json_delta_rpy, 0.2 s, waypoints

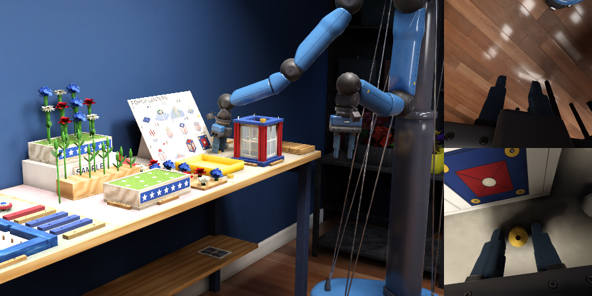R 556 -491 856, 12 -15 -98, -79 -62 0, 37. L 388 365 1009, 5 3 -100, -94 33 -4, 33. Base. Camera 1296 2061 1425, -28 -94 -21, -96 28 0

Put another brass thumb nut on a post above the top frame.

{"right": {"position": {"x": -0.8, "y": 0.2, "z": -1.3}, "grip": 0.00}, "left": {"position": {"x": -0.1, "y": -0.2, "z": 0.3}}}
